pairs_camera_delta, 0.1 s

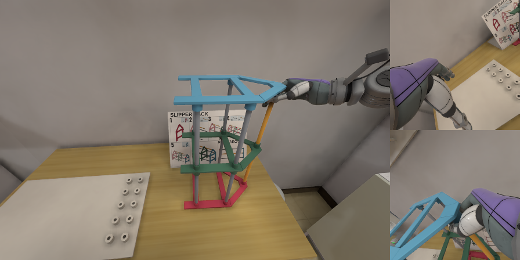R 209 -90 404, -92 36 16, -9 -58 81, 0, tips 15 43 123, 21 52 125, 4 49 125, -13 62 121. L -456 104 249, 0 81 59, 0 59 -81, 96, tips 15 12 123, 21 -106 124, 4 -106 125, -13 -107 122. Base. Head 0 36. Camera 595, 0 -81 -59

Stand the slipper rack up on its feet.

R: position x=+8 y=-10 z=-12 rotation rx=+0.0 ry=+0.6 rz=-0.9 thumb thumb_x=+3 thumb_y=+16 thumb_z=-6 index index_x=-1 index_y=-11 index_z=-4 middle middle_x=+0 middle_y=-6 middle_z=-2 ring ring_x=+0 ring_y=-1 ring_z=+0 | L: position x=+0 y=+0 z=+0 | base forward=+0 left=+0 turn_left=+0.0
